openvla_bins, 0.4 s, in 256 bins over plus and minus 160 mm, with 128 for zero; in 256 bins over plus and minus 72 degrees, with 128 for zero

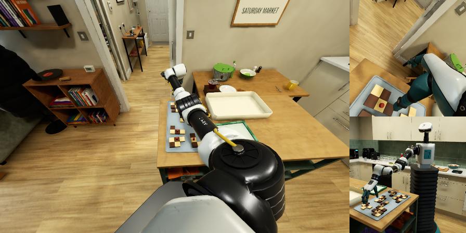R 8 -218 911, 0 67 75, -7 -74 66, 96, tips 15 -12 123, 23 106 124, 6 106 125, -10 40 67, -21 39 60. Base. Head -44 47. Camera 667, 0 -68 -73

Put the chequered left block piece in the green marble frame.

125 131 127 126 128 128 255 128 128 128 128 128 128 128 128 128 128 128 128 128 128 128 128 128 128 128 128
